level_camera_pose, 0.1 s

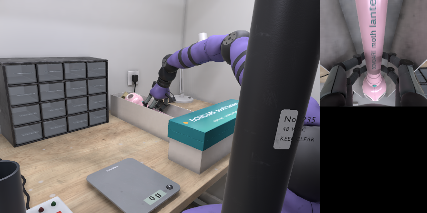R -17 317 984, -27 92 27, -72 0 -69, 28, tips 19 -22 146, 18 22 146, -18 23 146, -18 -23 146. Camera 1192, 2 28 96, 100 -5 0
R496579496473592527428500431028t500500500i500500500m500500500r500500500

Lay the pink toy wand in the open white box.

R496584496473592528428500431013t500534482i500453471m500453471r500546473
